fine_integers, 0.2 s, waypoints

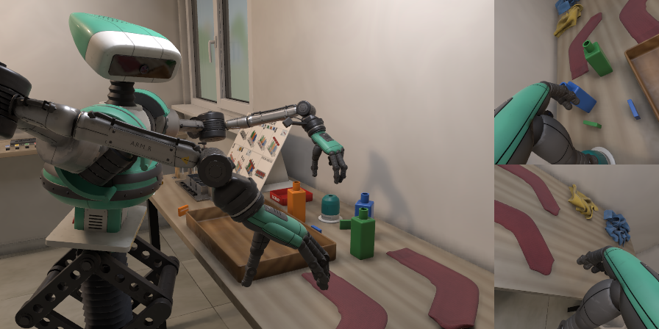R 385 -460 196, 0 0 -100, 100 0 0, 96, tips 15 -12 123, 21 106 124, 4 106 125, -13 107 122, -28 104 102. L 617 218 169, -1 0 -100, -58 82 0, 80, tips 15 1 124, 23 -94 126, 6 -94 125, -10 -40 66, -21 -39 60. Base. Camera 292 -1121 556, 6 97 -25, 100 -6 -2
38513,-45988,19591,-22215,-22211,-6,9600,1494,-1202,12307,2112,10563,12425,394,10631,12533,-1255,10667,12163,-2816,10434,10224,61703,21821,16947,9535,-29876,-16,7978,1499,92,12425,2343,-9399,12558,589,-9374,12528,-966,-4026,6634,-2144,-3906,5979,0,0,0

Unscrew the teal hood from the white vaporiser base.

38516,-46000,19548,-22217,-22209,-3,9600,1492,-1200,12307,2113,10562,12425,393,10631,12533,-1256,10666,12164,-2816,10434,10224,63566,28916,12947,5914,-30881,-125,7966,1522,39,12426,2339,-9405,12555,591,-9297,12530,-1018,-4027,6635,-2115,-3938,5993,-2,-47,-3
